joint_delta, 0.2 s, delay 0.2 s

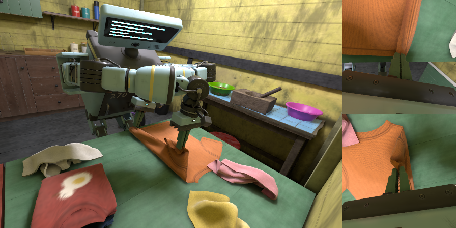R joints 137 6 -98 60 100 -95 53, 622 -56 868, -1 -12 -99, 0 -99 12, 4. L joints 136 12 -97 121 91 -62 109, 348 -74 826, 0 -33 -94, -1 -94 33, 2. Torso joints 272. Base. Camera 945 -435 1203, -66 63 -41, 65 75 12

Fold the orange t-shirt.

R480430488432489500502499 L476549493540455538501498
